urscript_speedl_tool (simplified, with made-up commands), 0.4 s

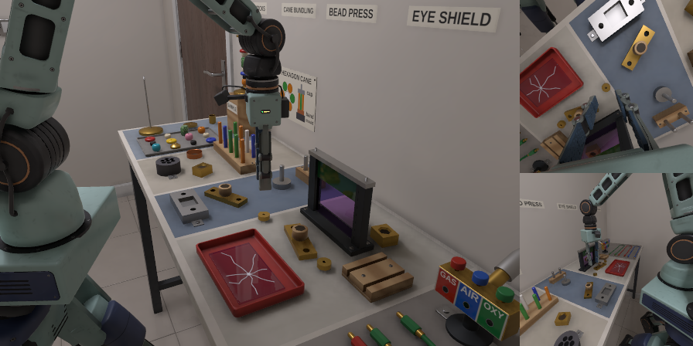R 3 351 763, 0 100 0, -11 0 99, 41. Base. Camera 461, -1 41 91, 100 1 0

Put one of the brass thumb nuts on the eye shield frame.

speedl(in_tool([0.002, 0.000, 0.116, -0.01, 0.02, -0.59]), a=5)
rq_move(178)
set_base([0.000, 0.000, 0.000])
